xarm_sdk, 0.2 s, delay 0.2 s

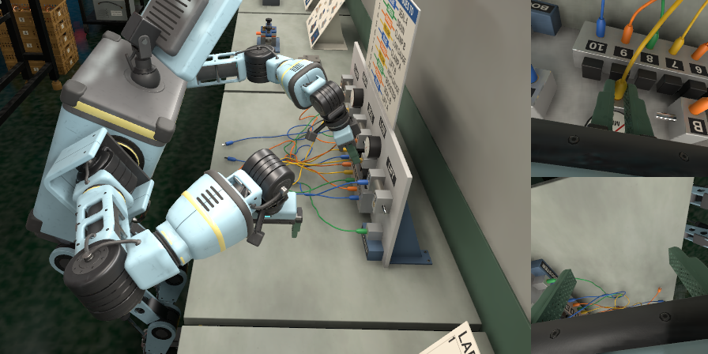R 404 -342 241, 0 33 -94, -100 1 0, 110. L 662 37 171, 48 -1 -88, 2 100 0, 13. Base. Camera 387 -1042 912, 2 80 -60, 100 0 2
right.set_servo_cartesian([404.3, -342.0, 240.9, -180.0, 19.2, -90.6])
right.set_gripper_position(847)
left.set_servo_cartesian([662.2, 36.7, 171.1, -179.9, 28.5, 178.8])
left.set_gripper_position(97)
base.move(0.0, 0.0, 0.0)

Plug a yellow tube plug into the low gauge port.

right.set_servo_cartesian([406.2, -342.4, 240.0, -180.1, 19.3, -90.6])
left.set_servo_cartesian([665.2, 37.4, 170.3, -179.9, 29.2, 178.8])
left.set_gripper_position(0)
base.move(0.2, 0.2, 0.0)
